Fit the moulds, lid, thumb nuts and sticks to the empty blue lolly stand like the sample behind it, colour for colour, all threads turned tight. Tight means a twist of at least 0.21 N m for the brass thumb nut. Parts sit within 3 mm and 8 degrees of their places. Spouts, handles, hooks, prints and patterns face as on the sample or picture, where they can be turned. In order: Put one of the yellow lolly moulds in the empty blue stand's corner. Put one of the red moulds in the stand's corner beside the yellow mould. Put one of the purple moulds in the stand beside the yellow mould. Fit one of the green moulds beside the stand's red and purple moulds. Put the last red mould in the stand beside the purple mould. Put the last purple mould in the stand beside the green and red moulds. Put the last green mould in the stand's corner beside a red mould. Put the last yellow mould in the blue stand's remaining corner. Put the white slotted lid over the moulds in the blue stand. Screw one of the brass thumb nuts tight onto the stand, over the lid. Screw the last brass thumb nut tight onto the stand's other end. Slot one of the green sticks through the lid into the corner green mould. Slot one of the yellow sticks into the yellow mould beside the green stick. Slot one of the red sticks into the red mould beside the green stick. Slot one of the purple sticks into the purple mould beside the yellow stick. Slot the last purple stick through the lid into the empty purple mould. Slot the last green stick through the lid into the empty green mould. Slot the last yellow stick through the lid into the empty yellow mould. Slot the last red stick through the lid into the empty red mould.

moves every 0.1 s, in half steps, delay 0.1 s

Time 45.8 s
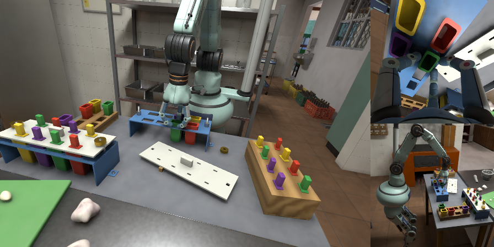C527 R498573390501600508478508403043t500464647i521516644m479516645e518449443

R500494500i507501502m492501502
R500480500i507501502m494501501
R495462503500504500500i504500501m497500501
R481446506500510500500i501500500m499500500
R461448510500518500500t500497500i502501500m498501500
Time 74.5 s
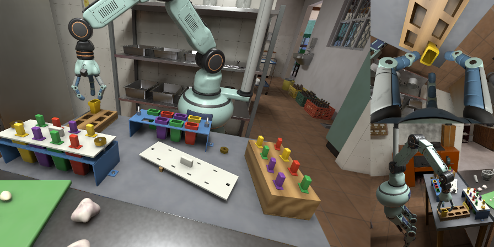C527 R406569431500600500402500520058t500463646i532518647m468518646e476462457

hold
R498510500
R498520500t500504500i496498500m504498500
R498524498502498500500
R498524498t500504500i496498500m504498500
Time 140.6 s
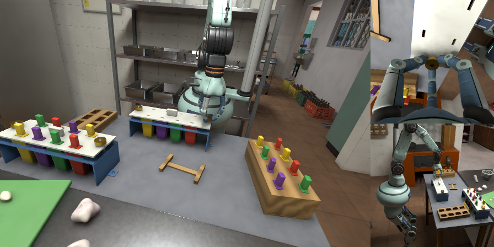C527 R526567394501600501554499584023t500480646i517509646m484509646e529442454

R502504500500598500500
R502502500500608500500
R502502500502610500500
R502504500502608500500
R500504500500608500500
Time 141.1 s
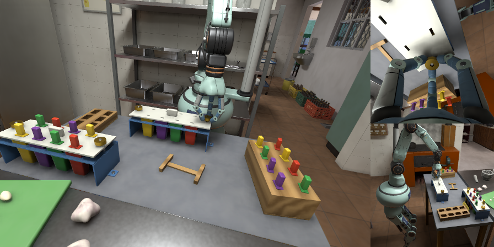C527 R526567394501600501599499510023t500480646i517509646m484509646e529442454

R500502500500610500500
R500502500502610500500
R500504500502610500500i479493489
R500504500500608500500
R500502500500608500500
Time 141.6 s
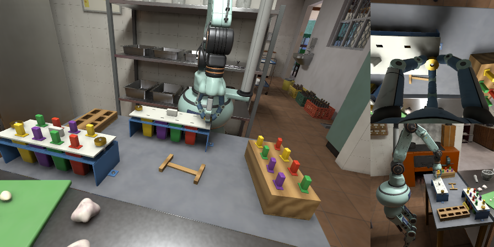C527 R526567394501600501569500427023t500480646i517509646m484509646e529442454

R500502500500610500500
R500504500502610500500
R500504500502610500500
R500502500500610500500
R500502500500610500500
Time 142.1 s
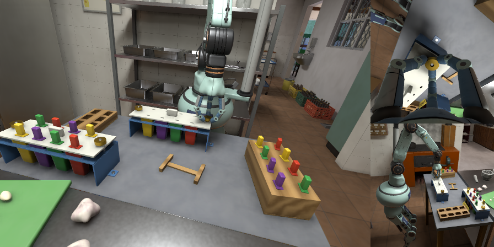C527 R526567394501600501476501403023t500480646i517510646m484509646e529442454

R500504502500608500500
R500504502502610500500
R500502502502608498500
R500502500500610500500
R502504502500612500500
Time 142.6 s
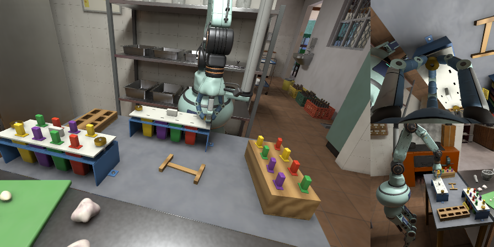C527 R526567394501600501405501468023t500480646i517510646m484510646e529442454

R502504502500610500500
R500502502502608500500
R500502502502608500500
R502504502500610500500
R502504502500606500500t500509496i484494492m516491491
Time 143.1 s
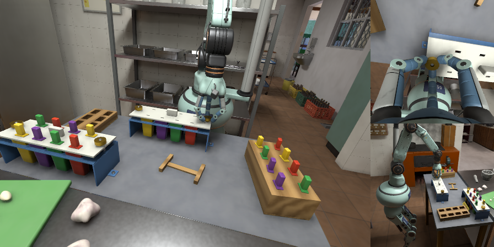C527 R526567394501600501423500564023t500480646i517510646m484510646e529442454

R502502502500588500500t500503499i494498498m506497498
R502504502502562500500t500499500i501500500m499500500
R500504500500536500500t500497500i502502500m497502500
Rt500495500i503503500m495502500
Rt500494500i504504500m492503500
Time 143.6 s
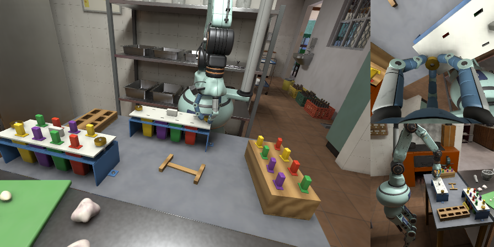C527 R526568394500600500481500598028t500478646i520511646m482511646e529442454

Rt500496500m494502500
R500500500500494498500
R500500500500466500500
R500500500500436500500
R500498500500410500500
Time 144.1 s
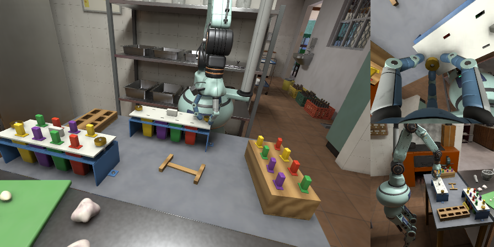C527 R526568394501600500465500594039t500473646i524514646m476514646e529442454

R500498500500394500500
R500500500500388500500
R500500500500388500500
R500500500498390500500
R500498500498388500500
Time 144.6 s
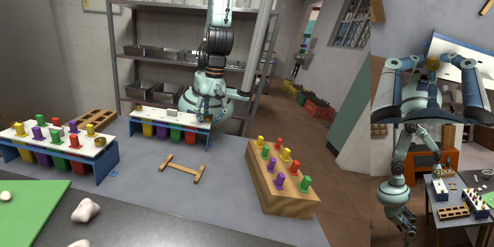C527 R526568394501600501406500533039t500473646i524514646m476514646e529442453

R500498500500388500500
R500500500500388500500
R500500498500388500500
R500500500500388500500t500500501
R500500500500388500500
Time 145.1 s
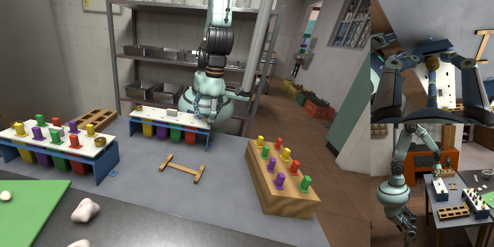C527 R526567394501600501431501427039t500473646i524514646m476514646e529442454

R500498500500388500500
R500498500500388500500
R500500500498388500500
R500500500498388500500
R500498500500388500500
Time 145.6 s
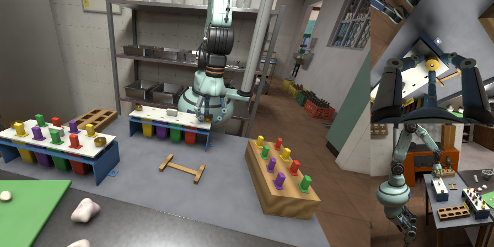C527 R526567394501600500518500402039t500473647i524514646m476514646e529442454

R500498500500388500500
R500500500500388500500
R500500500500390500500
R500500500500386500500
R500500500498388500500
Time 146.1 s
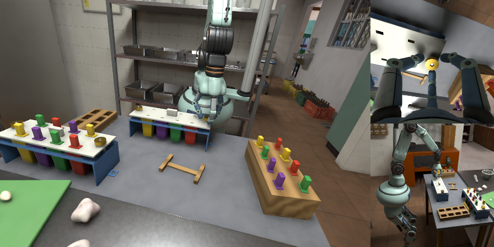C527 R526567394501600501594499465039t500473647i524514646m476514646e529442454

R500500500498388500500
R500498500500388500500
R500498500500390500500t500506500i496498500m504498500
R500500500498402500500
R500500500498420500500t500506499i496497500
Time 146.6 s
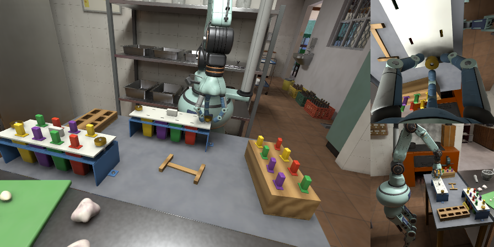C527 R526567394501600501571499571035t500476647i522513646m477513646e529442454

R500500500500452500500t500504500i496497500m504498500
R500500500500488500500t500501500i496497500m504498500
R500500500500532500500m504498500
R502500500500566500500t500504498i496498498m503498498
R502502500502590500500t500510496i489495495m508495496
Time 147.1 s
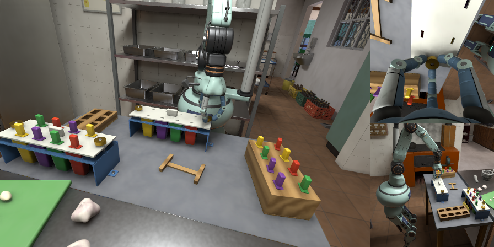C527 R526567394501600500556499583027t500478647i519510647m482511647e529442454

R500502500502604500500t500515494i483492491m514491492
R500500500500612500500t500514494m512491493
R500500500500612500500t500514494i484491491m514490492
R500500500502614500500
R500500500502612500500m513489492
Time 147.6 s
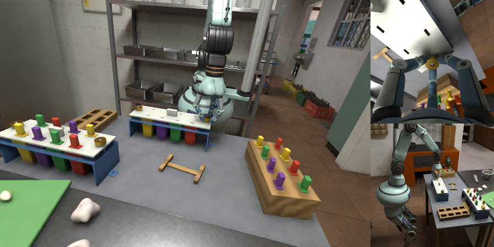C527 R526567394501600500600499503023t500481646i517510646m484511645e529442454

R500500500500612500500
R500500500500612500500
R500500500502612500500
R500500500502612500500
R500500500500612500500
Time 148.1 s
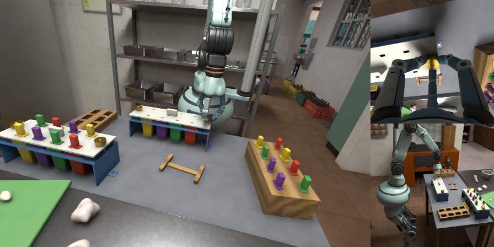C527 R526567394501600501553500415023t500481646i517510646m484511645e529442454

R500498502500612500500
R500500500500612500500
R500500500500612500500
R502498500500612500500
R502500500500612500500
